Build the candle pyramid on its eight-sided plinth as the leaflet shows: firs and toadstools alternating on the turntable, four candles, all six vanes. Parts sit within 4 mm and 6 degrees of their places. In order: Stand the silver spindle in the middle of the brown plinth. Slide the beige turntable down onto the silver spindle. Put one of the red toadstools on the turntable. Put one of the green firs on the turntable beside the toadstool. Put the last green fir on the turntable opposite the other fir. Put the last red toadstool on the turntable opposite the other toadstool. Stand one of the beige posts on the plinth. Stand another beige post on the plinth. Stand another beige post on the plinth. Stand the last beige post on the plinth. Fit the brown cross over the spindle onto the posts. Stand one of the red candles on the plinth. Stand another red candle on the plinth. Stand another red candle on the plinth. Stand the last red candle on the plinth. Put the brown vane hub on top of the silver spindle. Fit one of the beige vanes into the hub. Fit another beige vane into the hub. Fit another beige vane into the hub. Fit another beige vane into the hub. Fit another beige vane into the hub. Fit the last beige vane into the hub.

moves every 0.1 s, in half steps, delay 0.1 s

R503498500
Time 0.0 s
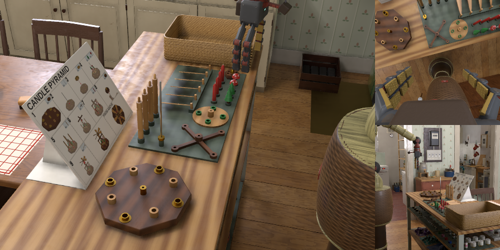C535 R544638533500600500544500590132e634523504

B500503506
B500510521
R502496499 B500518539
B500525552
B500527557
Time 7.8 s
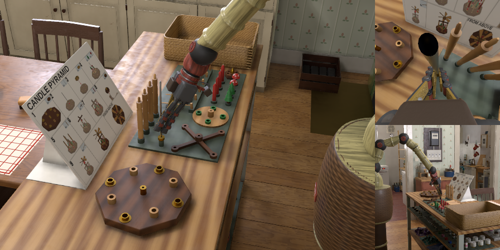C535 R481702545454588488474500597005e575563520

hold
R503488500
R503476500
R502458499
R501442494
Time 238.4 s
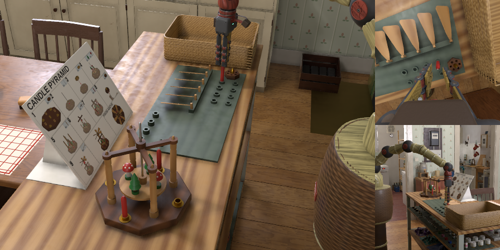C535 R538695650499600500550501586030e589582568

R500504497
R502514499
R502530499
R503538500502500499500
R502538499
R500526497
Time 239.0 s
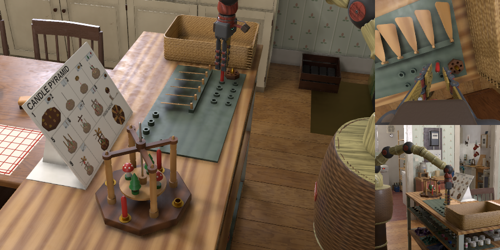C535 R538700650499600500550501586030e588586569

R500512497
R502504496
hold
hold
R500496497500500500470
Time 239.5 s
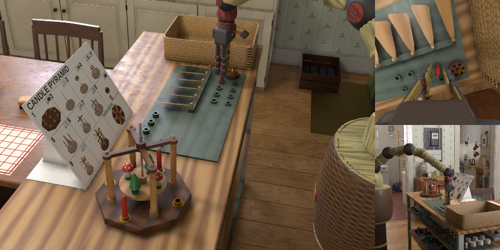C535 R538706650500600500550500586030e587588570

hold
hold
R503496498
hold
hold
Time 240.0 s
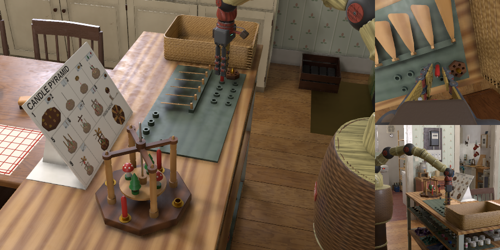C535 R538706650500600500550500586024e587588570

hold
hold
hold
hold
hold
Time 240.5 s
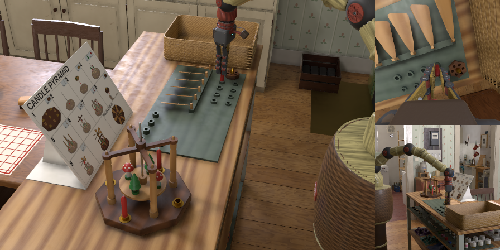C535 R538706650500600500550500586012e587588570

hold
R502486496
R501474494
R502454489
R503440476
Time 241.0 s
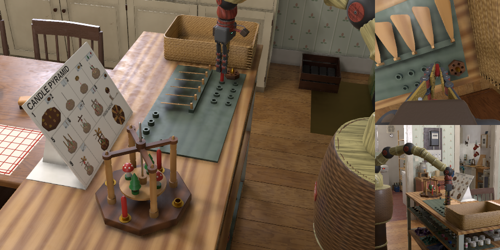C535 R538703650500600500550500586011e588587569

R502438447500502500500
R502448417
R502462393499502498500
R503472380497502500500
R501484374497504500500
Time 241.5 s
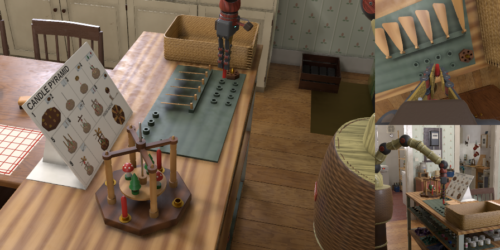C535 R538691631500600501551499586013e590569557

R501490374
R502494373
R502492373497502500500
R502492373
R502492373499504498500
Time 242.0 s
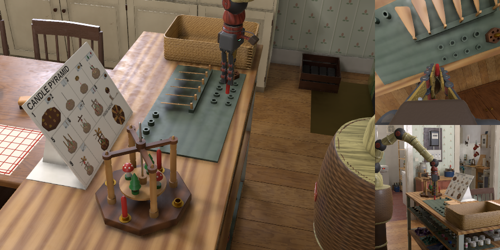C535 R539689597500600501553500585011e593554538

R501492374
R501490374498502501500
R502492373498502501500
R502492373
R501492374497502500500
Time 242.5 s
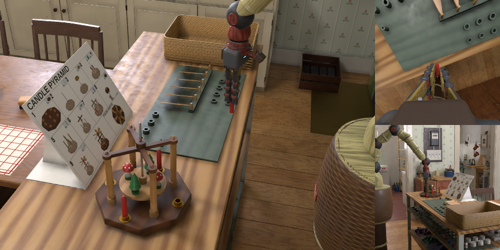C535 R539687567500600501555499583011e597544519

R498492374497502500500
R492492375497504500500
R487492376
R480492376
R474492378498502501500
